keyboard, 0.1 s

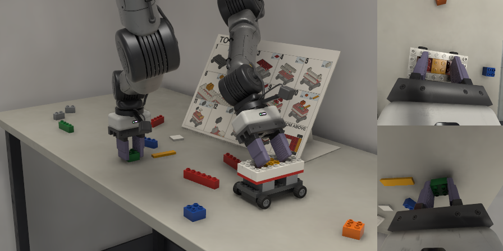R -142 469 1302, 0 100 1, -80 0 -60, 31. L 176 396 1078, 36 74 -57, -84 0 -54, 48. Base. Camera 488, 0 29 96, 100 0 0

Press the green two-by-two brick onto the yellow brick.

R> x31 L> a5 r11 w10 q2
